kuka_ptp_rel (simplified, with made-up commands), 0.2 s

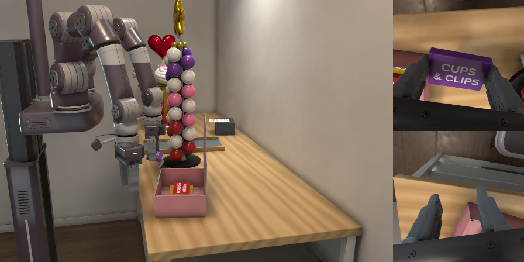R joints 56 7 66 87 -1 20 -75, 235 -446 138, 0 0 -100, -34 94 0, 50. L joints -47 47 16 96 -1 21 34, 336 -103 116, 0 1 -100, 23 97 1, 78. Torso joints 788. Base. Camera 229 -1518 572, 19 95 -25, 98 -19 -1

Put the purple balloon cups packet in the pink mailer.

R: PTP_REL {A1 -0.03, A2 -0.05, A3 0.01, A4 0.05, A5 -0.02, A6 -0.02, A7 0.05}
L: PTP_REL {A1 -2.99, A2 7.81, A3 -4.84, A4 -12.47, A5 -0.01, A6 9.48, A7 3.01}
L: GRIP(74.8)
